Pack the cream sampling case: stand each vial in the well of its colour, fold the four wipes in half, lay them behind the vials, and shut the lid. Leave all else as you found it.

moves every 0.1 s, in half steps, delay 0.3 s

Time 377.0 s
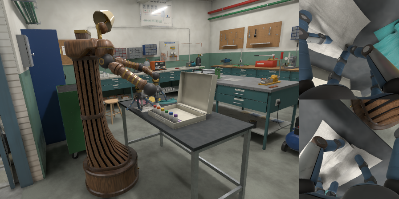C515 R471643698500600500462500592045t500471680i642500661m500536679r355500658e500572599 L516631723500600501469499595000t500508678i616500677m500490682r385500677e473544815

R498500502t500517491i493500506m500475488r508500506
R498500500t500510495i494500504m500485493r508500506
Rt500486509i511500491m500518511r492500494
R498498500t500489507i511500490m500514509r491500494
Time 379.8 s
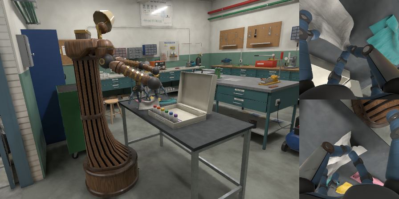C515 R471620698500600500462500592000t500492674i616500677m500511674r385500677e508558602 L517618723500600501469499595000t500508678i616500677m500490682r385500677e475537817

R500472500e520450503 L498482498
R498480500e508478501 L498488498
R496490499e503494496 L498492498
R496496497
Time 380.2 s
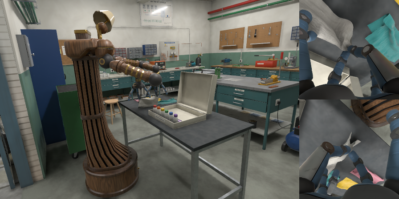C515 R471613697500600500462500592000t500492674i616500677m500511674r385500677e512552603 L517613723500600501469499595000t500508678i616500677m500490682r385500677e475536817

hold
L498500500
hold
hold
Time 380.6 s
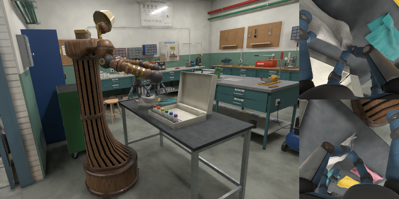C515 R471611697500600500462500592000t500492674i616500677m500511674r385500677e513548603 L517611722500600501469499595000t500508678i616500677m500490682r385500677e475534817

hold
hold
hold
hold
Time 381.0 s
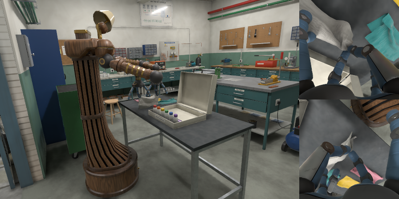C515 R471611697500600500462500592000t500492674i616500677m500511674r385500677e513548603 L517611723500600501469499595000t500508678i616500677m500490682r385500677e475535817

hold
hold
hold
hold
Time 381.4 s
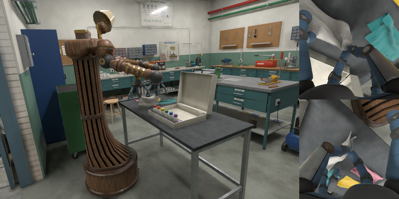C515 R471611697500600500462500592000t500492674i616500677m500511674r385500677e513548603 L517611722500600501469499595000t500508678i616500677m500490682r385500677e475535817

hold
hold
hold
hold
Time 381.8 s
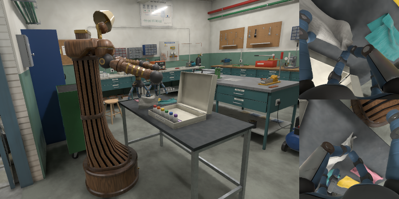C515 R471611697500600500462500592000t500492674i616500677m500511674r385500677e513548603 L517611722500600501469499595000t500508678i616500677m500490682r385500677e475535817

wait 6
R505490497500498498500 L502490502500498500500
R513480492500496498500 L507480505500494500500
R524470485502490500500 L511468508500488500500e504480501
R534462479500482500500 L515460508500482500500
R542456474500476500500 L519456507500478500500
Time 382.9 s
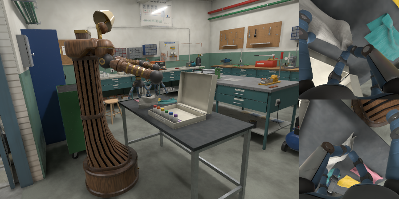C515 R472609697500600500461501592000t500492674i616500677m500511674r385500677e513548603 L518610723500600501468499595000t500508678i616500677m500490682r385500677e475534817

R549456471500474500500 L521456507500474500500
R556462466500474500500 L521462505500474498500
R560468465500472500500 L520470503500474500500
R560476463498470500500 L518478499500474500500
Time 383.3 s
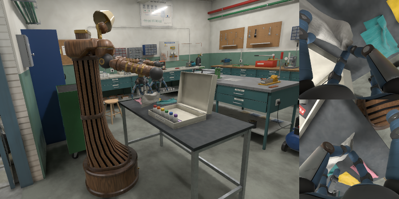C515 R480601692500600500448500585000t500492674i616500677m500511674r385500677e513540596 L522602725500600501454499589000t500508678i616500677m500490682r385500677e476530817

R561484461498470498500 L519484497500474498500e509488491
R563488459498472498500 L515488494500474498500
R563488459498472498500 L515488492500474498500
R561490459499472496500e482472461 L516490488498474498500
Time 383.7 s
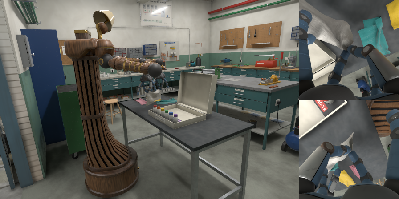C515 R494595684500600500430500571000t500492674i616500677m499511674r385500677e510533583 L527596725500600500437500578000t500508678i616500677m500490682r385500677e477528817

R561490459499472496500 L515492484499476496500
R563490461499474496500 L513492482499476496500
R561492461499474494500 L515492482499474496500
R563494461497474493500 L515492480497474493500
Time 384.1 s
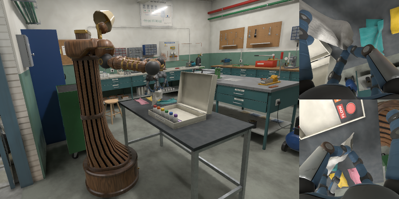C515 R508593675502600499416502554000t500492674i616500677m499511674r385500677e506527573 L531594723501600500423501563000t500508678i616500677m501490682r385500677e479526814

R564494463497474493500 L513494478497476493500
R562494465499474494500 L514494476499476496500
R564494463499474494500e483486475 L516494474499474494500e518498474
R566496465499474492500e487486480 L519496470499474494500e518496472
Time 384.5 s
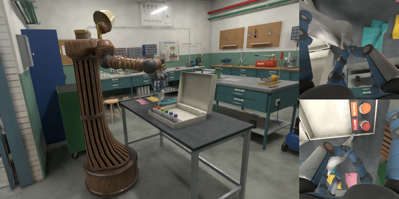C515 R525591665506600498406506534000t500492674i616500677m499511674r385500677e500523564 L535592718505600499411505545000t500508678i616500677m501490682r385500677e482527810

R566498465499476492500e488494484 L519496470499474494500
R563498469501476494500e490496486 L519498468499476494500
R564500467501476494500 L521500467499476494500
R566500467501478494500 L524500463501476494500
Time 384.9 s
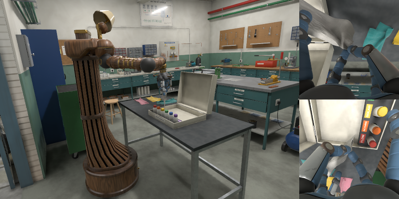C515 R538591658510600499402510516000t500492674i616500677m498511674r385500677e498520560 L539592712509600500405508529000t500508678i616500677m501490682r385500677e485527806

R566500467501478494500 L526500461501474494500
R566504467501478494500 L525504457499474494500e524500449
R565506469501478494500 L525506455499476494500
R565506471501478492500 L529506456501476492500
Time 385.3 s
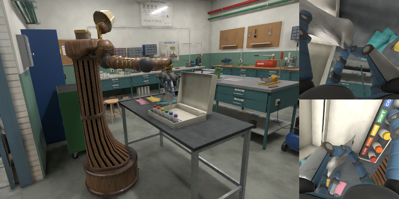C515 R553591650512599502401512499000t500492674i616500677m498511674r385500677e495520557 L545592704512599503401512510000t500508678i616500677m502489682r385500677e489527797

R565506471501478492500e502502502 L531510454501474492500
R565510473501480492500 L533512452501476492500
R566514478501480492500 L537516457503478492500
R565522483503482492500 L539526467503480490500
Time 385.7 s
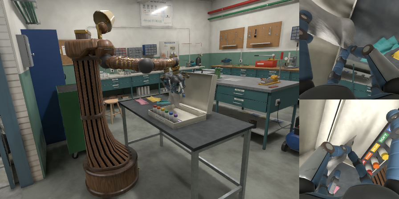C515 R570593642516599506404517479000t500492674i616500677m498511674r385500677e494521556 L552594692516598506402517488000t500508678i616500677m502489682r385500677e495528782

R562528491503486490500 L538534477503484490500e510510449
R546538501503490492500 L529540492501490492500e505514466
R531542507503494494500 L520542501501496494500e501518480
R519536507501498494500 L511534506501498496500
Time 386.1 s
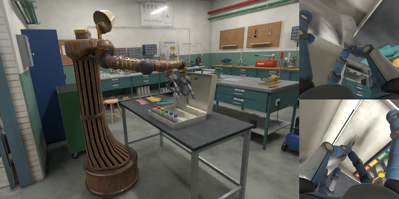C515 R584597637519598510408521468000t500492674i616500677m497511674r385500677e495523557 L560599685519597511406522474000t500508678i616500677m502489682r385500677e498529771

R509526505501498494500 L507522505501500496500
R501510504 L504508503
hold
R497498504 L496498501
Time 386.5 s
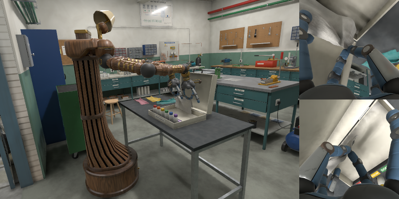C515 R591606638522597512410525464000t500492674i616500677m497511674r385500677e497529560 L565607685522597514408525471000t500508678i616500677m502489682r385500677e499532766

hold
hold
hold
R497496504
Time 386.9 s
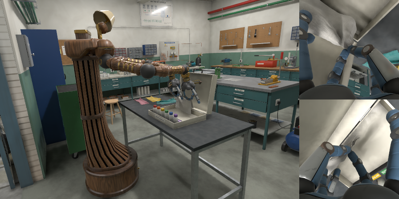C515 R592607638523597513410526464000t500492674i616500677m497511674r385500677e497531560 L566608685523596514408526471000t500508678i616500677m502489682r385500677e499533766

R497496506 L497498504
hold
hold
hold
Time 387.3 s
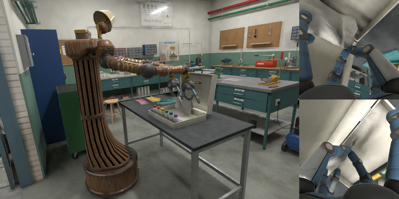C515 R592607639523597513410526464000t500492674i616500677m497511674r385500677e497531561 L566608685523596514408526471000t500508678i616500677m502489682r385500677e499533766

hold
hold
hold
hold
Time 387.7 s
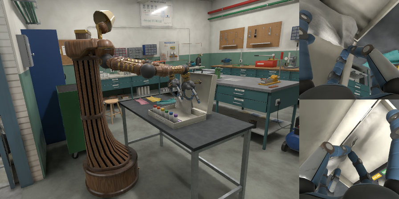C515 R592607639523597513410526464000t500492674i616500677m497511674r385500677e497531561 L566608685523596513408526471000t500508678i616500677m502489682r385500677e498533767

L498498502500498500500
R496502501 L498498502498498500500
R496508501 L498500500
R498518502 L496510501
R498524502 L496522501
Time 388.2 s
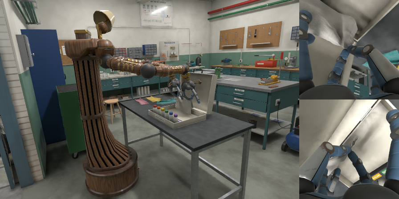C515 R592607639523597513410526464000t500492674i616500677m497511674r385500677e497531561 L566608685522596514408526470000t500508678i616500677m502489682r385500677e499533766

R496530501e503516509 L496532501
R494534501e503514509 L494534501
R488534498 L488532498
R484530496 L484532496
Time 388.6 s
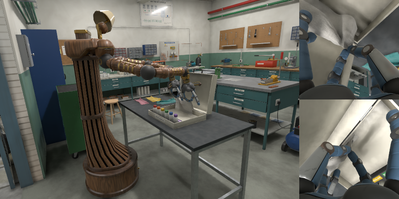C515 R591613639523597513410526464000t500492674i616500677m497511674r385500677e497534561 L566613685522597513408525470000t500508678i616500677m502489682r385500677e498536766

R481530493 L481532493
R481528493 L481528493e500512490
R479528491 L479528491
R477526491 L477526491
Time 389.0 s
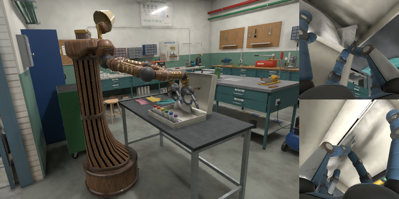C515 R589620638523597513410526464000t500492674i616500677m497511674r385500677e495536561 L563620684522597513408525470000t500508678i616500677m502489682r385500677e497539766

R475524488 L475526490
R475522488 L475524488
R473522488 L473522488
R472522488 L472520488
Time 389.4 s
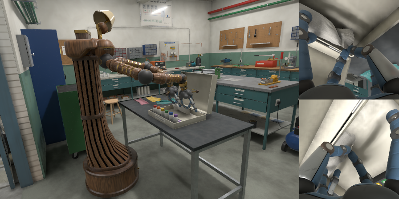C515 R585626636523596513410526464000t500492674i616500677m497511674r385500677e492541558 L559626682523597513408525470000t500508678i616500677m502489682r385500677e497542765

R472520488 L472520488
R472518488 L472518486e498510490
R472516486 L472516486e500506488
R470516485e486506488 L470516485
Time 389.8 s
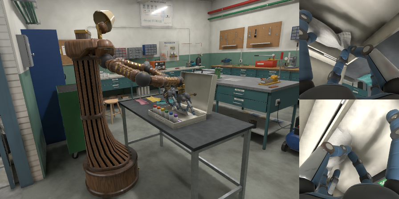C515 R579632633523596513410526464000t500492674i616500677m497511674r385500677e488544555 L554632678523597513408526470000t500508678i616500677m502489682r385500677e496546764

R472514486 L470514487
R475510488 L473510488
R479506491 L481506491
R484502496 L487504494
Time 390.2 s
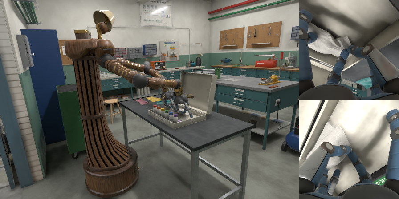C515 R573636629523596513410526464000t500492674i616500677m497511674r385500677e483546551 L548636675523597513408526470000t500508678i616500677m502489682r385500677e495548762

R492500499
hold
hold
R498498502 L498498502
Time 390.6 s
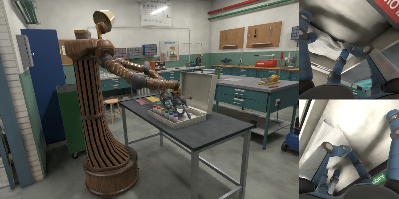C515 R570637628523596513411526464000t500492674i616500677m497511674r385500677e480547548 L544637673523597513408526470000t500508678i616500677m502489682r385500677e495550761

Rt500511493m503483489 Lm498535475
R496498499t500503497i508500496m503491494r492500496 L496498501t500491492i508500496m498523483r492500496
R494496499t500488502i519500489m503508501r483500491 L494498499t500510498i517500491m498496495r483500491
R492496499t500477505i520500488m503519505r473500483 L492496499t500519501i522500487m498480498r474500484
R490496499t500476505i516500489m502523506r480500487 L490496497t500523502i520500487m498476499r482500489
